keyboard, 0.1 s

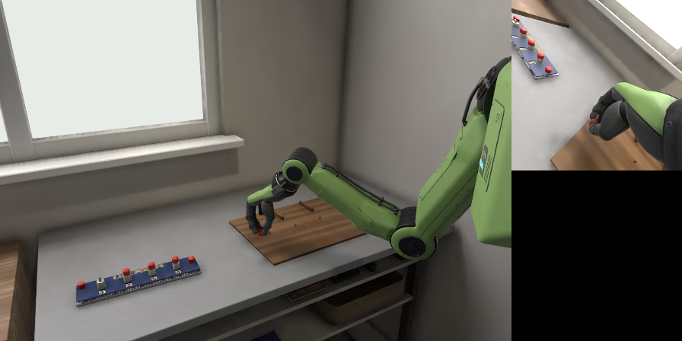R 8 475 857, 0 100 0, -76 0 65, 7, tips 15 37 124, 24 59 125, 5 57 124, -10 40 61. Base. Camera 538, 0 34 94, 100 1 0

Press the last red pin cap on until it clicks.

> a15 w1 q1 x7 thumb 1 1 0 index 0 -1 0
